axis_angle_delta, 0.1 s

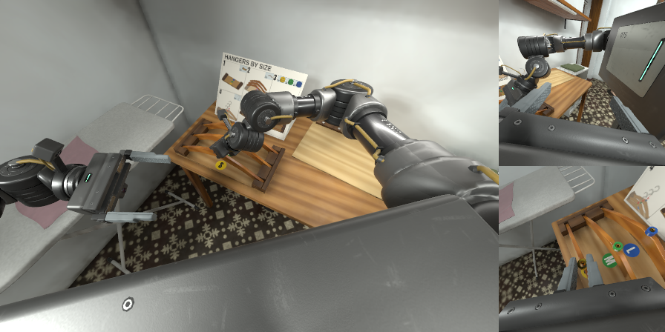R 532 12 163, 57 42 -71, 59 -81 0, 18. L 299 131 347, -20 -97 -12, -98 21 -6, 110. Base. Camera 118 -15 644, 52 -12 -84, -22 -97 0

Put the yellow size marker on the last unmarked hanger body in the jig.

right position: 0.4 0.2 -0.3; rotation: 0.83 -0.14 0.54 0.1; gripper: 0.0
left position: 0.0 0.0 0.0
base: 0.0 0.0 0.0
